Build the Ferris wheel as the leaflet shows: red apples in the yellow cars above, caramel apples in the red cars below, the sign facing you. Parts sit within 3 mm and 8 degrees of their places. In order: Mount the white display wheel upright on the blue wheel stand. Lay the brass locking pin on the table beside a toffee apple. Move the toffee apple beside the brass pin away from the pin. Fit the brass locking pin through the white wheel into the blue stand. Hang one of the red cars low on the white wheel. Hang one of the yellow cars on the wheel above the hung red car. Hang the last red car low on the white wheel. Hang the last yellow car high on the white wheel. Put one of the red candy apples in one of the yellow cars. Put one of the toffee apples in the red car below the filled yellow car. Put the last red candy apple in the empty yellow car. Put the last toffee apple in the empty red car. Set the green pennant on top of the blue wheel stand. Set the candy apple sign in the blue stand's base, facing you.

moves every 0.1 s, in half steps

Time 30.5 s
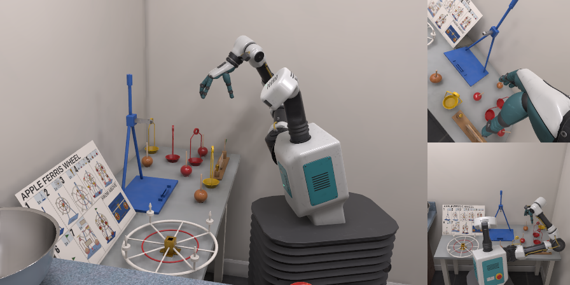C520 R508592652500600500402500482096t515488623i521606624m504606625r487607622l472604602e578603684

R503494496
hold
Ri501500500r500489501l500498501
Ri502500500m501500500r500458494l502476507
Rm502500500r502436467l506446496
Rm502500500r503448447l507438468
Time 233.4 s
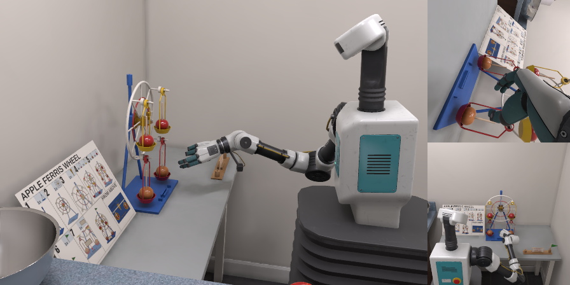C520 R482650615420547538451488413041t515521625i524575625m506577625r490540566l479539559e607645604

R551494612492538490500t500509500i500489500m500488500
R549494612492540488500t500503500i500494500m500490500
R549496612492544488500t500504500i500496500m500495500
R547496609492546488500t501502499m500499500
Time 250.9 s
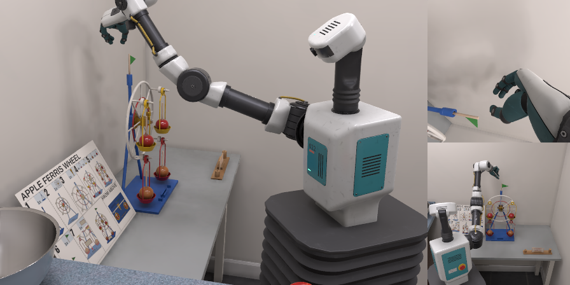C520 R421537602497575566400491505023t515528624i523566625m506565625r490540566l478539559e491560549

B494500464
B491499452
B489499440
B488499432
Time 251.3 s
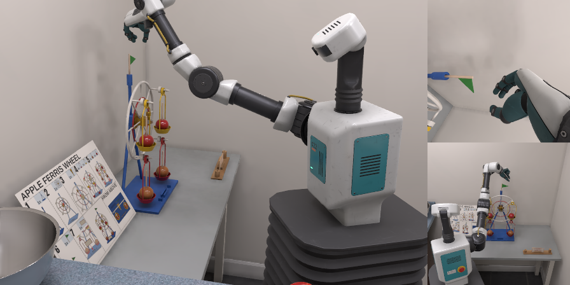C520 R439536626505575566402491518023t515528624i523566625m506565625r490540566l478539559e501560564

B487500426
R501496494 B487500425
B487500426
B488499432
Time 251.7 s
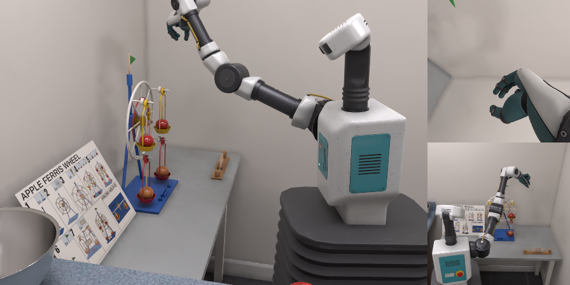C520 R475536659519575563408491539023t515528624i523566625m506565625r490540566l478539559e522560584

B489499440
B492499451
B494500464
B496500479
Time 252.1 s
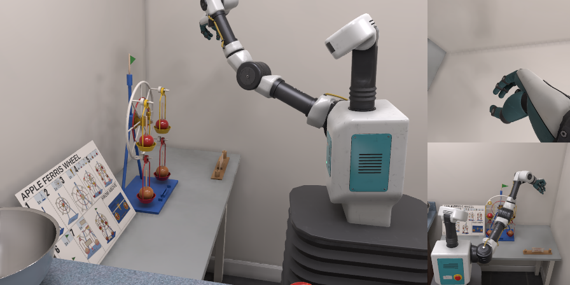C520 R504537677529575560415491552023t515528624i523566625m506565625r490540566l478539559e539560596

hold
hold
hold
hold
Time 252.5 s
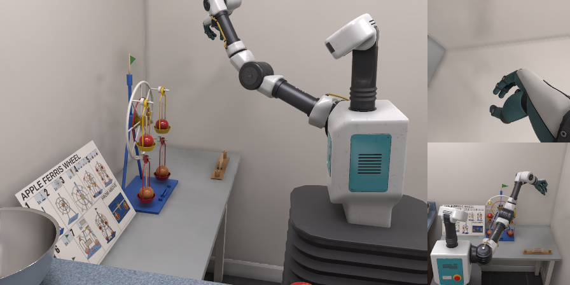C520 R506537678530575559416491553023t515528624i523566625m506565625r490540566l478539559e541560596

hold
hold
hold
hold
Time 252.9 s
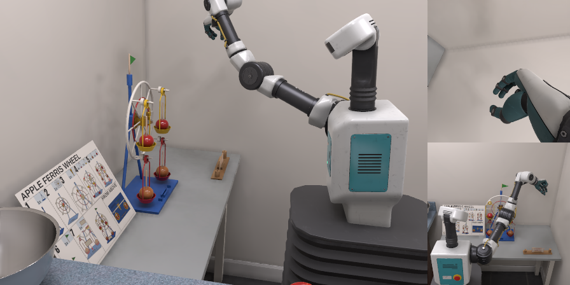C520 R506536678529575559416491553023t515528624i523566625m506565625r490540566l478539559e541560596

R505526497494496501500
R508558500487492504500
R512592502483488505500
R514612503478488506500
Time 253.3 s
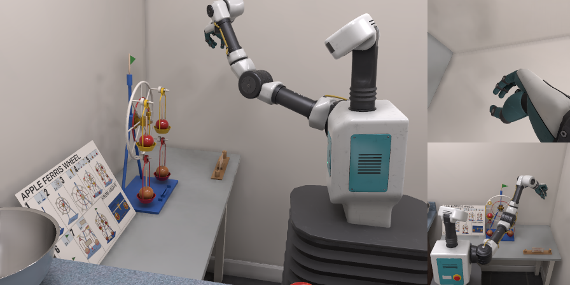C520 R507548678525580555413493549023t515528624i523566625m506565625r490540566l478539559e542571601

R514624501478488506500
R514624501478486506500
R512624500479486504500
R514624501477486504500
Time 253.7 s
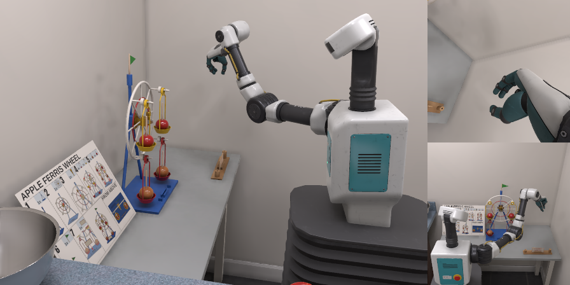C520 R509575679517588545409497541023t515528624i523566625m506565625r490540566l478539559e553595613

R514626501476488505500
R514626503476488507500
R514626503476486507500
R512626502476486507500
